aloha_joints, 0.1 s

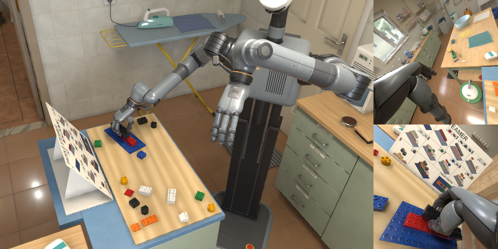R joints -50 30 22 116 26 -42 31, 238 -589 76, 1 0 -100, 77 -64 0, 25, tips 16 26 123, 25 68 124, 6 68 124, -13 42 57. L joints 104 40 -62 75 -107 91 -124, 592 -44 538, 0 0 -100, -100 0 0, 96, tips 17 13 122, 29 -106 123, 6 -107 125, -18 -107 121. Torso joints 830. Camera 1415 114 1191, -75 -25 -62, -35 93 5
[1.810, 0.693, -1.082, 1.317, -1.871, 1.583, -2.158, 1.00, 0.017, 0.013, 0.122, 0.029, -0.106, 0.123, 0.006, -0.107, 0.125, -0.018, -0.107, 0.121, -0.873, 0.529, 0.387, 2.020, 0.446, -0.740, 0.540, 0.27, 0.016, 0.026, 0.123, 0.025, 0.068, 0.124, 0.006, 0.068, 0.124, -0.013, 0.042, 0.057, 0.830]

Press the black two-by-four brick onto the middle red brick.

[1.810, 0.692, -1.082, 1.315, -1.871, 1.583, -2.159, 1.00, 0.017, 0.013, 0.122, 0.029, -0.106, 0.123, 0.006, -0.107, 0.125, -0.018, -0.107, 0.121, -0.981, 0.678, 0.391, 1.974, 0.678, -0.577, 0.381, 0.11, 0.020, 0.056, 0.113, 0.025, 0.052, 0.119, 0.006, 0.053, 0.118, -0.013, 0.041, 0.058, 0.830]
